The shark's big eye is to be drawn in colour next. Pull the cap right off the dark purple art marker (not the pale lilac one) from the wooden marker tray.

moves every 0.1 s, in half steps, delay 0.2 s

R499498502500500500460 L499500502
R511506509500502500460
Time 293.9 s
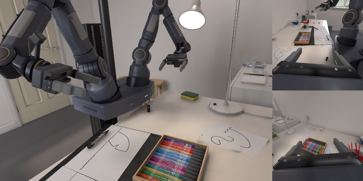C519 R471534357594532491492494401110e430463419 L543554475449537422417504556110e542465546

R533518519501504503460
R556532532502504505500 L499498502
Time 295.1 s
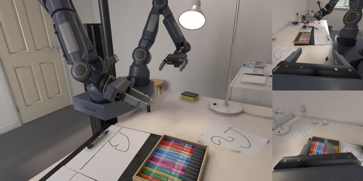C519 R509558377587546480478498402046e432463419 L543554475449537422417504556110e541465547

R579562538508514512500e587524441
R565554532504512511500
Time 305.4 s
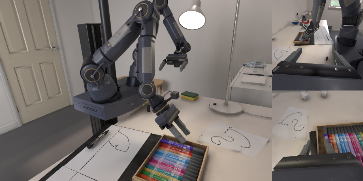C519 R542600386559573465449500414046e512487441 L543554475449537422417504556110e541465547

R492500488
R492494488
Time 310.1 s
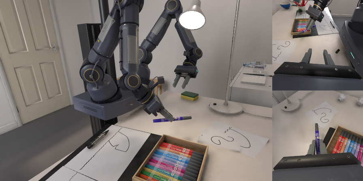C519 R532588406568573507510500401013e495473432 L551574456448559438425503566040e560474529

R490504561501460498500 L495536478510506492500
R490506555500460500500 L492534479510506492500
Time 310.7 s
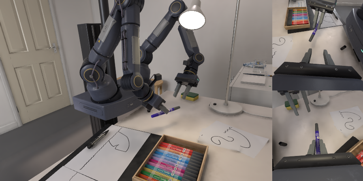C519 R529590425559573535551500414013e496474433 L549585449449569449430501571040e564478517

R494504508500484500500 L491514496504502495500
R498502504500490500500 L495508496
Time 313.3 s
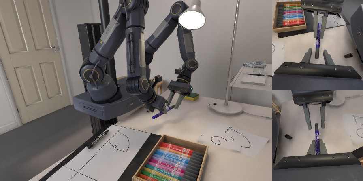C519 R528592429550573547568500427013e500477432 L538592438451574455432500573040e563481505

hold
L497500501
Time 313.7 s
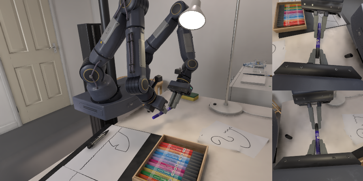C519 R528592429550573547568500427013e500477432 L538592438451574454432500573012e563481505

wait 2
L500498504
L505498509
L510500511
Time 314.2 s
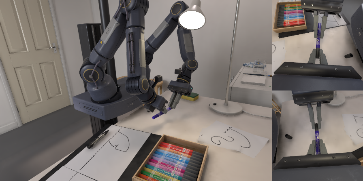C519 R528592429550573547568501427013e500477432 L538592438451574454432500573012e563481505

L516500518
L528500526
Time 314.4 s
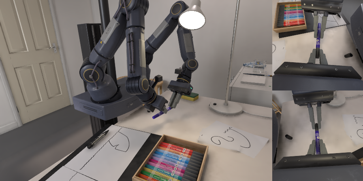C519 R528592430550573547568501427013e500477432 L538592439451574454432500573012e563481505

L531498529
L533500533
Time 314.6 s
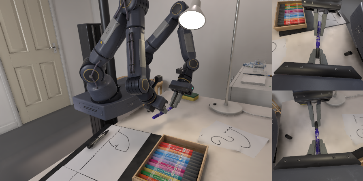C519 R528592429550573547568500427013e500477432 L541592442451574454432500573012e564481507

L532506532
R494496493500508500500 L526518525
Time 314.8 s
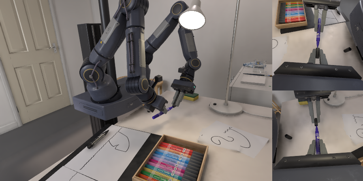C519 R528592429550573547568500427013e500477432 L545592445451574454432500573012e564481510

R491494481500518500500 L518530517
R493494468500528500500 L508540510
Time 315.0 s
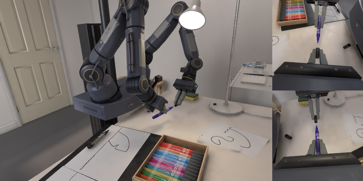C519 R528592428551573546566500425013e499477432 L548594448451574454432500573012e566482511

R497494459500534500500 L504544506
R501494454498536499500 L501542503
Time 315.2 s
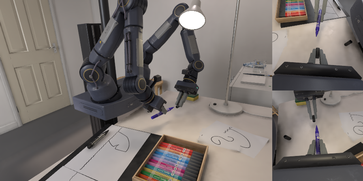C519 R527591426554573542561500421013e499476431 L549597449451574454432500573012e567483511

R504492449498538499500e493496497 L499536502
R506494443500538500500e497500497 L500526500
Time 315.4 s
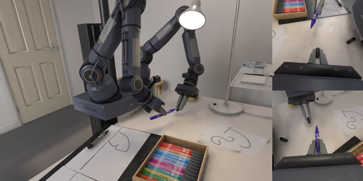C519 R527591420560573533548500412013e496475429 L550603449451574454432500573012e572489509

R509496438500540500500e498502495 L500520500
R510498434500538500500e501502494 L498512499
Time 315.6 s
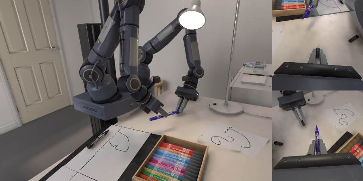C519 R528590416563573526538500408013e496475429 L550605450451574454432500573012e573490509

R510498434498538499500e504504495 L497506501
R510500434498538499500e506506496
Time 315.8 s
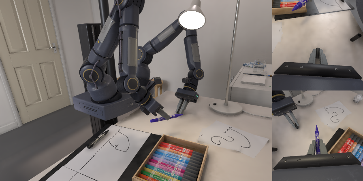C519 R529590409566573517525500403013e496475429 L550607449451574454432500573012e574492508

R509502436500538500500e510508498 L499500502
R511504437500540500500
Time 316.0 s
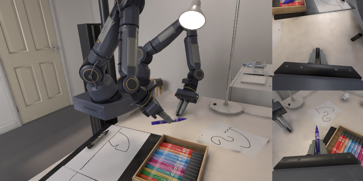C519 R530590402568573508511500401013e496475428 L550608449451574454432500573012e575493508

R512506440498540499500
R511508443498538499500
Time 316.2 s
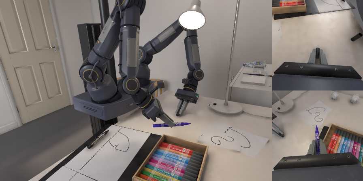C519 R531590395568573499497501400013e497476428 L550608449451574454432500573012e575493508

R508510449500538500500
R507514455500538500500
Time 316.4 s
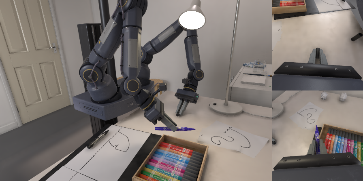C519 R533591389567573489483500401013e498477428 L550608449451574454432500573012e575493508

R506518463500538500500
R503516475498532499500
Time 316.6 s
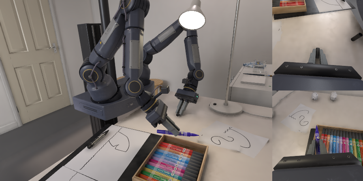C519 R534593383565573479469501405013e500478428 L550608449451574454432500573012e575493508

R499514482498526499500
R498514490500514500500
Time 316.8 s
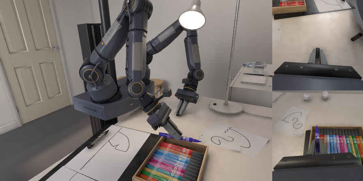C519 R535595380562573471457501410013e503481430 L550608449451574454432500573012e575493508

R500514496500506500500
hold
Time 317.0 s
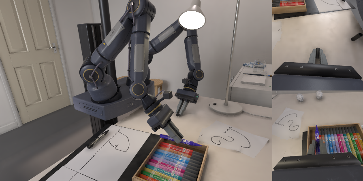C519 R535596378559573466450500413013e506483432 L550608449451574454432500573012e575493508

hold
hold
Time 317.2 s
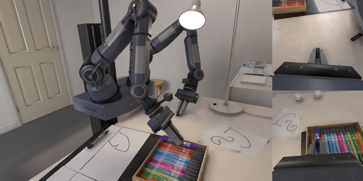C519 R535598378559573465449500414013e508484432 L550608449451574454432500573012e575493508

R497500501
L497500501500500500533
R497510501
R498518499
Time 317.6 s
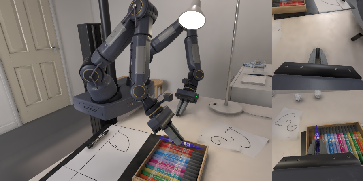C519 R535598378559573465449500414013e508485432 L550608449451574454432500573012e575493508

R498520499e522524501
R500516500
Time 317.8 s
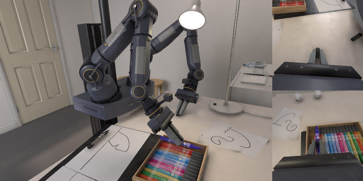C519 R535599378559573465449500414013e509486432 L550608450451574454432500573012e575493508

R499510502
hold
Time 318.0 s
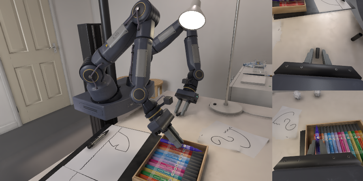C519 R535601378559573465449500414013e511488431 L550608449451574454432500573036e575493508

R497500501
L500498500
